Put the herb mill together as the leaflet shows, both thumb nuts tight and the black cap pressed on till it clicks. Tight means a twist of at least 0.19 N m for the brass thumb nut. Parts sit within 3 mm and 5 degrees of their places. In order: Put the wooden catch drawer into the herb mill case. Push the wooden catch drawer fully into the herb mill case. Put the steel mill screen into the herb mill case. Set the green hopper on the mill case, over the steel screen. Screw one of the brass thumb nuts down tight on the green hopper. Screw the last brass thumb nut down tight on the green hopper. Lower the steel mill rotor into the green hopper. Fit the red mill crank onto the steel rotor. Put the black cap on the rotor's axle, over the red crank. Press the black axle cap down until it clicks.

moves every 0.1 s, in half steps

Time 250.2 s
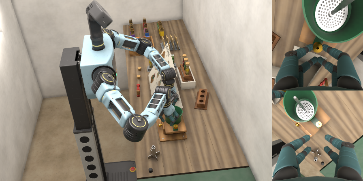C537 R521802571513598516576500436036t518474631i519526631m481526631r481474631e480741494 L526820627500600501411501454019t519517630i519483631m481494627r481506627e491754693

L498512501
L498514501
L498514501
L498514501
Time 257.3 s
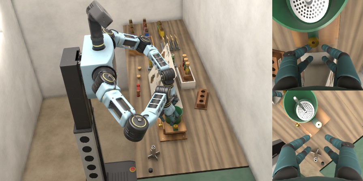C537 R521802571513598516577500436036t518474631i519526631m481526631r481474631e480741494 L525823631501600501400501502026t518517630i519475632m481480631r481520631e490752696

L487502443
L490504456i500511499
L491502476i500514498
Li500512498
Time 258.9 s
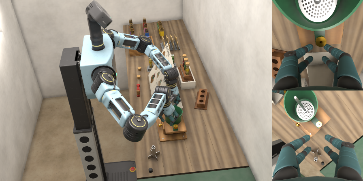C537 R521802571513598516577500436036t518474631i519526631m481526631r481474631e480741494 L530823631500600500400500503027t519523632i519480631m481480631r481520631e491752696

L459502464t500498500e497514490
L479500450t500502500
L494502443
L523502455t500502500i500511498
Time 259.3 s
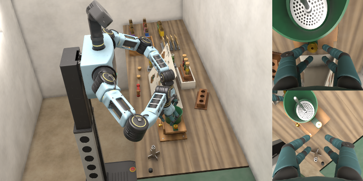C537 R521802571513598516576500436036t518474631i519526631m481526631r481474631e480741494 L525823627501600500400501502033t518519631i519470633m481480631r481520631e491753693

L553502477i500513497
L555500506i500508498
L537500532i500501499
L514500548i500499500
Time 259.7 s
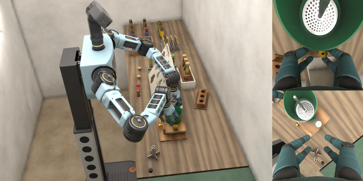C537 R521802570513598516576500436036t518474631i519526631m481526631r481474631e480741494 L532823624500600500400500503026t519524631i519482630m481480631r481520631e494753688

L501502561i500498501
L474504553t499491499
L446504532t499486498
L444504495t499489498
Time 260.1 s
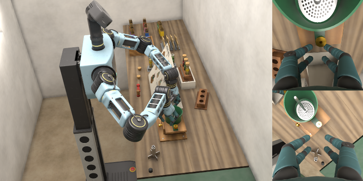C537 R521802571513598516577500436036t518474631i519526631m481526631r481474631e480741494 L529824632500600500400500503025t519521631i519480631m481480631r481520631e491752696

L459500466t500498499
L479500450t500502500
L494502443t500503501i500505499
L524502454i500511498
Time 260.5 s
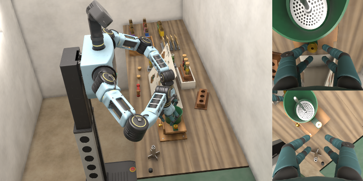C537 R521802571513598516576500436036t518474631i519526631m481526631r481474631e480741494 L525824626501600500400501502033t518519631i519470633m481480631r481520631e492753693

L553500477i500513497
L555500509
L535500533i500501500
L515502550
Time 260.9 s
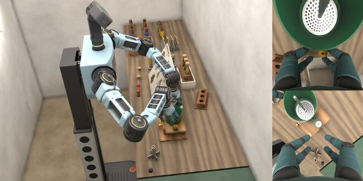C537 R521802570513598516576500436036t518474631i519526631m481526631r481474631e480741494 L532823624500600500400500503025t519523632i519482630m481480631r481520631e494752688

L503502560
L474502553t499491498
L447504531t499487497i500499500
L444502495t499490497
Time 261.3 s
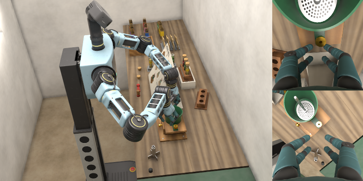C537 R521802571513598516577500436036t518474631i519526631m481526631r481474631e480741494 L529824632500600500400500503024t519520631i519480631m481480631r481520631e491752696

L461502465t500498499
L479500450t500502501e507516468
L492502444i500505499
L524502457i500511498
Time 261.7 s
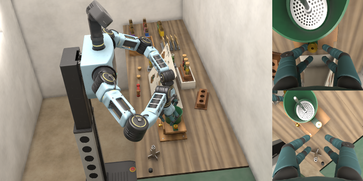C537 R521802571513598516576500436036t518474631i519526631m481526631r481474631e480741494 L525824626500600501400500502033t518519631i519470633m481480631r481520631e491754693

L553500477i500513497
L555500506i500508498
L537500532i500502500
L514502548i500499501
